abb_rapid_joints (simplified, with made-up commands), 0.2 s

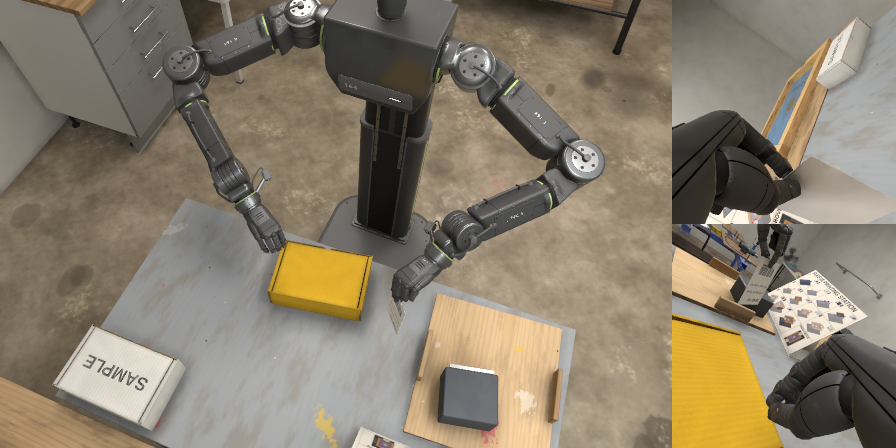R joints 77 51 -99 103 98 -21 -20, 517 -84 1030, 8 28 -96, 49 82 29, 0, tips 12 38 103, 18 45 106, 3 42 105, -10 42 102, -23 44 92. L joints 47 68 -61 114 44 -30 17, 555 236 1075, 43 -4 -90, -71 60 -37, 0, tips 13 -38 104, 15 -45 105, 5 -38 53, -8 -36 47, -18 -35 43. Torso joints 855. Base. Camera 1016 302 2109, -48 -22 -85, -40 91 -1
T_ROB_R: MoveAbsJ [76.8,50.6,-99.1,102.6,97.9,-21.0,-19.8], v10, fine, tool0;
T_ROB_R: g_MoveTo 0.0;
T_ROB_R: Set_thumb [12.4,37.9,103.2];
T_ROB_R: Set_index [17.6,45.4,105.8];
T_ROB_R: Set_middle [3.3,41.5,105.0];
T_ROB_R: Set_ring [-10.3,42.0,102.0];
T_ROB_R: Set_little [-23.0,43.5,92.1];
T_ROB_L: MoveAbsJ [47.3,68.1,-60.8,113.8,43.6,-29.5,17.4], v10, fine, tool0;
T_ROB_L: g_MoveTo 0.0;
T_ROB_L: Set_thumb [12.7,-37.5,103.5];
T_ROB_L: Set_index [15.0,-44.7,105.1];
T_ROB_L: Set_middle [5.2,-37.8,52.8];
T_ROB_L: Set_ring [-8.1,-35.6,47.2];
T_ROB_L: Set_little [-18.4,-34.9,42.6];
Set_torso [855.2];
Set_base [0.0,0.0,0.0];

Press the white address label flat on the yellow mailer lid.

T_ROB_R: MoveAbsJ [76.2,49.0,-98.1,101.2,99.3,-22.4,-24.4], v40, fine, tool0;
T_ROB_R: Set_thumb [12.2,40.4,102.9];
T_ROB_R: Set_index [17.2,42.4,104.9];
T_ROB_R: Set_middle [3.4,40.8,104.6];
T_ROB_R: Set_ring [-10.0,42.1,101.7];
T_ROB_R: Set_little [-23.1,44.3,92.1];
T_ROB_L: MoveAbsJ [54.3,68.2,-69.7,111.8,64.4,-20.7,-3.5], v200, fine, tool0;
T_ROB_L: g_MoveTo 0.1;
T_ROB_L: Set_thumb [14.1,-50.4,97.9];
T_ROB_L: Set_index [17.0,-28.3,97.5];
T_ROB_L: Set_middle [5.2,-37.8,52.7];
T_ROB_L: Set_ring [-8.2,-34.9,47.1];
T_ROB_L: Set_little [-18.1,-34.9,42.5];
Set_base [0.1,0.1,0.0];
